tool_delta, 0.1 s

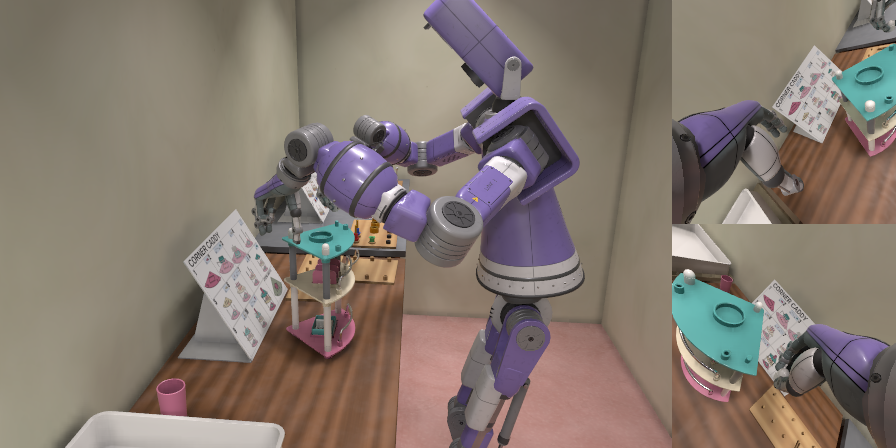R -7 464 1550, 0 100 0, -96 0 -28, 9, tips 15 36 124, 24 60 125, 6 61 125, -11 43 56. L -118 394 1119, 0 100 0, 74 0 -67, 76, tips 15 -1 124, 24 -92 125, 7 -92 125, -10 -41 66. Base. Camera 1566, 0 32 95, 100 1 0

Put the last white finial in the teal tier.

R540510478500500491491t501513496i499493498m500493498r500500500 L500500500500500500501t500500500i500500500m500500500r500500500 B500500500
